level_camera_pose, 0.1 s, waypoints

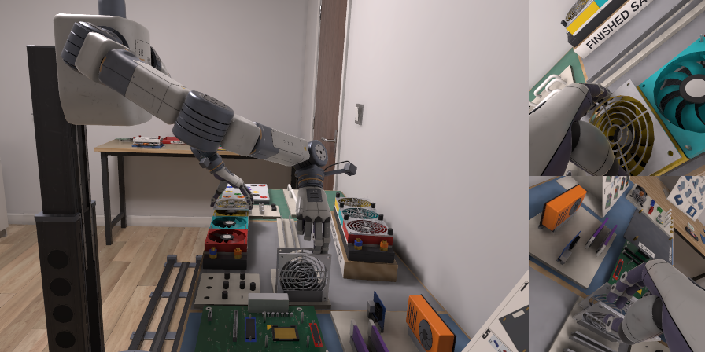R 138 363 860, 1 100 -1, 4 -1 -100, 15, tips 15 32 124, 24 62 125, 6 62 125, -10 40 66, -21 39 59. L -101 419 1331, -2 100 1, -100 -2 1, 96, tips 15 19 119, 21 -113 120, 4 -114 124, -12 -110 120, -28 -104 103. Base. Camera 1299, 1 22 97, 100 -3 0
R535591465501600499504499400015t500500500i500500500m500500500r500500500l500500500 L475605583498600501400498501096t500500500i500500500m500500500r500500500l500500500 B500500500

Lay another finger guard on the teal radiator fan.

R534592465500600500504500400016i500499500m501503502 L475607582498600501400498501096t499496501i500505502r500503501
